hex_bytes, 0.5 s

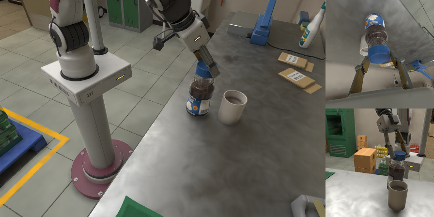R 158 342 558, 54 81 21, -37 1 93, 66. Camera 539, 3 69 72, 100 -4 0

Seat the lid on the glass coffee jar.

7F87D8808800800800B47
